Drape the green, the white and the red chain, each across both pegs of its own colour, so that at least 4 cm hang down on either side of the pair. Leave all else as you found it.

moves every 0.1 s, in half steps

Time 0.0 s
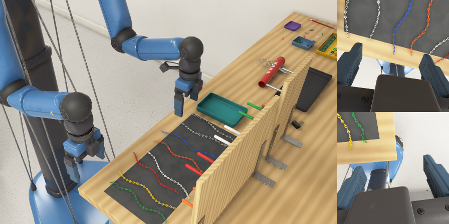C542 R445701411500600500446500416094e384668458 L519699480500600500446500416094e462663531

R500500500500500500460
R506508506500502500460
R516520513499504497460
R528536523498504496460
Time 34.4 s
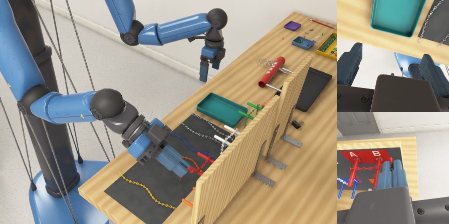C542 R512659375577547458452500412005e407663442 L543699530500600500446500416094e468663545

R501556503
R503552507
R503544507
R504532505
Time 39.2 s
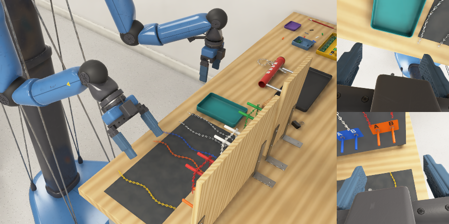C542 R489670406562562451438500422094e384668459 L543699530500600500446500416094e468663545

hold
hold
hold
hold
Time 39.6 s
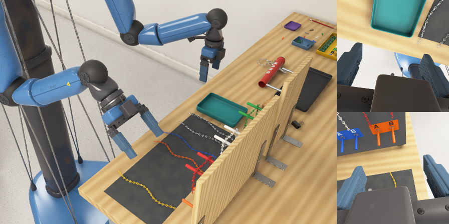C542 R489670406562562451438500422094e384668459 L543699530500600500446500416094e468663545

done
